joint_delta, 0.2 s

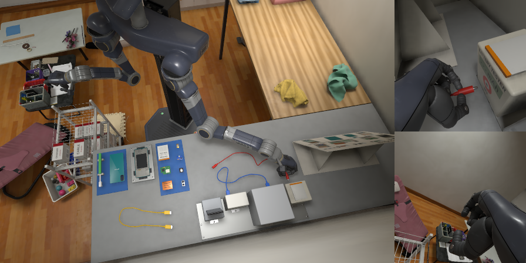R joints 71 -3 -63 133 -49 -79 36, 377 -401 188, 25 -44 -86, 42 -75 50, 17, tips 17 25 106, 17 69 108, 7 43 74, -10 40 66, -21 39 60. L joints 80 43 19 57 -20 -54 51, 77 844 44, 31 33 -89, 72 -70 0, 1, tips 18 -34 106, 19 -56 108, 7 -45 62, -10 -43 55, -22 -42 51. Torso joints 575. Base. Camera 536 624 1157, -34 -24 -91, -55 83 -1

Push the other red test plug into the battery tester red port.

R500499500500500500500501t500500501i500500500m500500500r500500499l500500500 L492514497476474505531499t500493496i501508495m500501501r500500500l500500500 B500500500
